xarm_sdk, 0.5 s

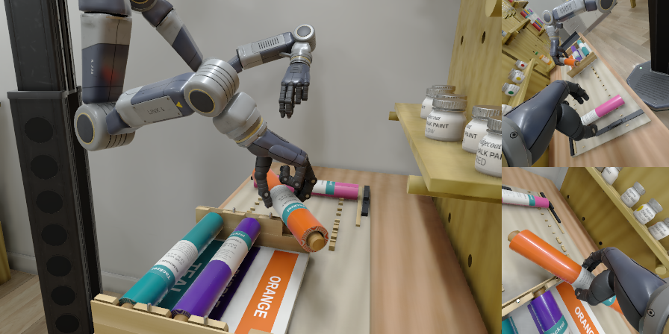R 389 -360 143, 8 2 -100, 99 11 8, 38, tips 15 20 124, 23 72 125, 6 72 125, -10 42 56, -22 42 51. L 497 85 229, -2 -3 -100, 41 91 -4, 54, tips 15 -12 124, 24 -81 125, 6 -81 125, -10 -41 66, -21 -39 59. Base. Camera 241 -980 395, 13 95 -29, 99 -13 2
right.set_servo_cartesian([389.0, -359.6, 142.9, 175.4, -0.6, 96.6])
right.set_gripper_position(334)
right.move_thumb(14.7, 19.7, 124.4)
right.move_index(23.3, 72.4, 124.9)
right.move_middle(6.1, 72.5, 125.2)
right.move_ring(-9.7, 42.3, 55.9)
right.move_little(-22.0, 41.6, 50.7)
left.set_servo_cartesian([497.4, 85.0, 228.9, -178.0, -0.1, 155.5])
left.set_gripper_position(481)
left.move_thumb(15.3, -11.8, 124.2)
left.move_index(23.9, -81.1, 125.1)
left.move_middle(6.0, -81.3, 124.9)
left.move_ring(-10.2, -40.8, 65.7)
left.move_little(-21.1, -39.3, 59.4)
base.move(0.0, 0.0, 0.0)

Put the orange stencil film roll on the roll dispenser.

right.set_servo_cartesian([359.4, -438.0, 144.0, 175.9, -0.1, 75.6])
right.set_gripper_position(205)
right.move_thumb(16.0, 39.3, 120.2)
right.move_index(22.5, 63.1, 123.0)
right.move_middle(5.8, 63.2, 122.5)
right.move_ring(-9.8, 42.5, 55.7)
right.move_little(-21.7, 41.6, 50.7)
left.set_servo_cartesian([497.4, 85.1, 228.8, -178.0, -0.1, 155.5])
left.set_gripper_position(480)
left.move_thumb(14.8, -11.8, 124.2)
left.move_index(23.9, -81.5, 125.0)
left.move_middle(6.0, -81.4, 124.8)
left.move_little(-20.8, -39.4, 59.5)
base.move(-0.1, 0.1, 0.0)
